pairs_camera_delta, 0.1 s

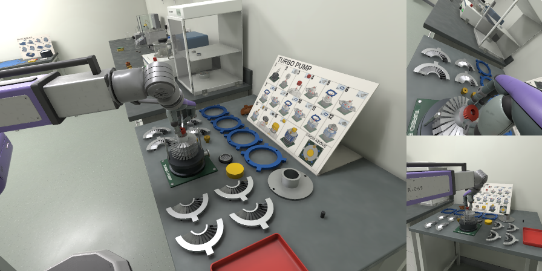R -71 -18 710, 11 84 53, 18 -55 82, 23, tips 15 28 122, 24 66 123, 6 67 123, -9 31 78, -18 32 70. Base. Camera 516, -11 -84 -54

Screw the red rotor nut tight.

position x=+0 y=-1 z=+0 rotation rx=+1.9 ry=+12.8 rz=+8.8 grip=-17 thumb thumb_x=+3 thumb_y=+23 thumb_z=-11 index index_x=-2 index_y=-11 index_z=-4 middle middle_x=-1 middle_y=-11 middle_z=-5 ring ring_x=+0 ring_y=-1 ring_z=-3 little little_x=+1 little_y=-1 little_z=-2 | base forward=+0 left=+0 turn_left=+0.0
